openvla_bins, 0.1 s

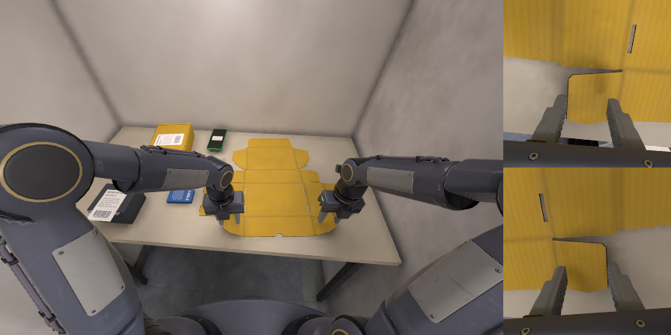R 247 164 657, -8 69 72, 100 5 6, 43. L -70 168 654, 8 69 72, 100 -6 -5, 42. Base. Head 0 46. Camera 630, 0 -69 -72

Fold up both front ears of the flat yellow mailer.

124 125 124 128 127 127 94 132 124 124 128 128 128 92 128 128 128 128 128
